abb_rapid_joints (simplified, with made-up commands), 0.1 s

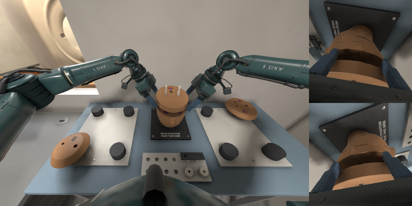R joints 106 50 -104 98 -61 65 -42, 487 -153 157, 5 47 -88, -99 11 0, 90. L joints 91 24 -84 81 -70 72 -41, 509 -7 154, -6 -51 -86, 99 -11 0, 91. Torso joints 330. Base. Head 0 40. Camera 115 0 459, 76 0 -65, 0 -100 0
T_ROB_R: MoveAbsJ [106.4,50.2,-104.3,98.2,-61.1,65.1,-42.2], v10, fine, tool0;
T_ROB_R: g_MoveTo 90.3;
T_ROB_L: MoveAbsJ [90.8,24.1,-84.4,81.1,-70.4,72.4,-41.4], v10, fine, tool0;
T_ROB_L: g_MoveTo 90.7;
Set_torso [329.8];
Set_base [0.0,0.0,0.0];
Set_head [0.1,40.2];

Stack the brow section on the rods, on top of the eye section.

T_ROB_R: MoveAbsJ [104.7,50.2,-104.9,98.9,-62.2,62.3,-42.3], v150, fine, tool0;
T_ROB_R: g_MoveTo 89.8;
T_ROB_L: MoveAbsJ [90.0,24.0,-86.1,81.5,-70.2,69.8,-42.1], v150, fine, tool0;
T_ROB_L: g_MoveTo 90.3;
Set_base [0.0,-0.1,0.0];
